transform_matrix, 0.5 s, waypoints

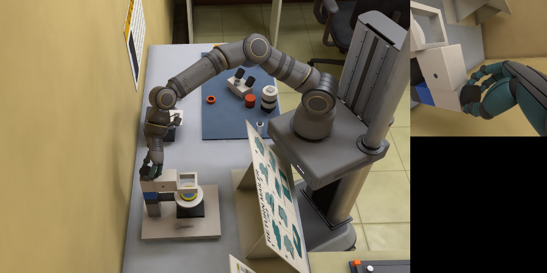R 651 -7 250, 51 -10 -85, 19 98 0, 27, tips 11 18 105, 29 54 103, 4 60 105. Base. Camera 792 702 1225, -27 -59 -76, -89 45 -3
matrix: -0.839 0.185 0.512 0.651 0.159 0.983 -0.095 -0.007 -0.521 0.002 -0.854 0.250; gripper: 0.027; thumb: 0.011 0.018 0.105; index: 0.029 0.054 0.103; middle: 0.004 0.060 0.105
base: 0.000 0.000 0.000

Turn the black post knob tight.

matrix: -0.526 0.788 0.320 0.651 0.667 0.616 -0.419 -0.005 -0.527 -0.007 -0.850 0.248; gripper: 0.014; thumb: 0.021 0.060 0.084; index: 0.017 0.032 0.094; middle: 0.004 0.046 0.100
